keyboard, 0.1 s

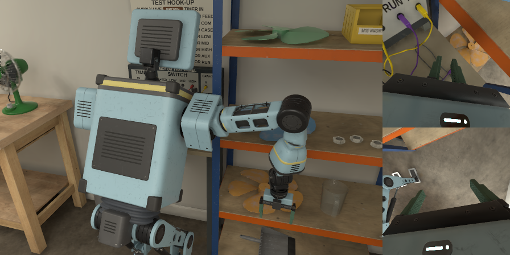R 329 898 965, 1 100 -1, 93 -1 -37, 110. L 36 676 1507, 62 75 24, 35 0 -94, 24. Base. Camera 1611, -1 44 90, 100 3 0

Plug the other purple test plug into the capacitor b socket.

L> a1 f9 s8 e9
